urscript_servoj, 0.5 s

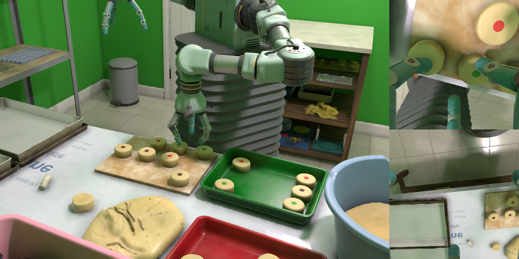R joints 111 21 -83 97 -113 126 125, 449 -56 333, 0 0 -100, 0 100 0, 142, tips 0 -82 147, 71 41 147, -71 41 147. L joints 72 67 -79 119 -133 107 12, 403 344 75, 0 0 -100, 100 -9 0, 60, tips 0 38 147, 33 -19 147, -33 -19 147. Torso joints 332. Base. Camera 963 1281 649, -47 -76 -45, -86 52 2
servoj([1.9416, 0.3623, -1.4571, 1.6901, -1.9678, 2.1988, 2.1822]) # right
rq_move(0) # right
set_thumb([0.000, -0.082, 0.147]) # right
set_index([0.071, 0.041, 0.147]) # right
set_middle([-0.071, 0.041, 0.147]) # right
servoj([1.2483, 1.1678, -1.3792, 2.0738, -2.3247, 1.8651, 0.2171]) # left
rq_move(147) # left
set_thumb([0.000, 0.038, 0.147]) # left
set_index([0.033, -0.019, 0.147]) # left
set_middle([-0.033, -0.019, 0.147]) # left
set_torso([0.332])
set_base([0.000, 0.000, 0.0000])

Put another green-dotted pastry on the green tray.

servoj([1.9425, 0.3607, -1.4557, 1.6909, -1.9674, 2.1995, 2.1846]) # right
servoj([1.2607, 1.0653, -1.4054, 2.0286, -2.3504, 1.8628, 0.1511]) # left
rq_move(146) # left
set_base([0.000, 0.000, -0.0004])
